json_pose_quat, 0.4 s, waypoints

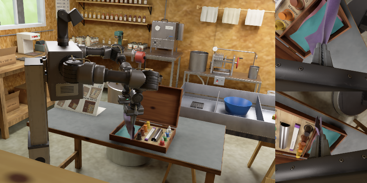R 461 -109 184, 1 20 -98, -100 6 0, 2. L 471 65 188, 0 5 -100, -100 6 0, 2. Base. Camera -103 -1531 924, 36 88 -32, 93 -36 6
{"right": {"position": [0.461, -0.109, 0.184], "rotation": [0.072, -0.683, 0.723, 0.069], "gripper": 0.002}, "left": {"position": [0.471, 0.065, 0.188], "rotation": [0.018, -0.687, 0.726, 0.017], "gripper": 0.002}, "base": [0.000, 0.000, 0.000]}

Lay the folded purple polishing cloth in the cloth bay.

{"right": {"position": [0.464, -0.051, 0.185], "rotation": [0.090, -0.498, 0.861, 0.050]}, "left": {"position": [0.551, 0.099, 0.195], "rotation": [0.023, -0.501, 0.865, 0.012]}}
